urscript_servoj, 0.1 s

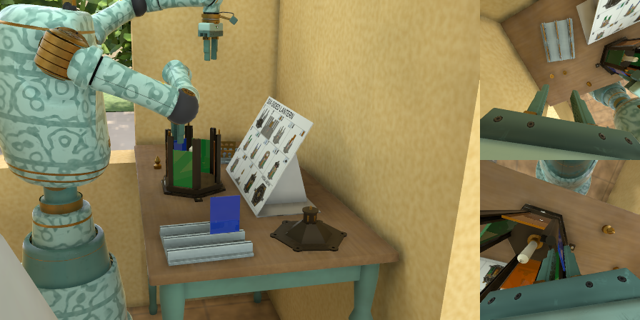R joints 71 2 -80 98 110 -126 -74, 366 62 923, 0 0 -100, -51 86 0, 17. L joints 133 47 -117 83 151 -114 32, 517 328 1161, 0 0 -100, -60 -80 1, 43. Torso joints 340. Base. Camera 206 -1505 1336, 22 93 -29, 97 -22 2
servoj([1.2358, 0.0371, -1.3997, 1.7158, 1.9147, -2.2063, -1.2968]) # right
rq_move(216) # right
servoj([2.3138, 0.8251, -2.0495, 1.4563, 2.6366, -1.9891, 0.5566]) # left
rq_move(156) # left
set_torso([0.340])
set_base([0.000, 0.000, 0.0000])

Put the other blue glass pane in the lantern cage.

servoj([1.3645, 0.0346, -1.3930, 1.7456, 2.0641, -2.2248, -1.2299]) # right
rq_move(199) # right
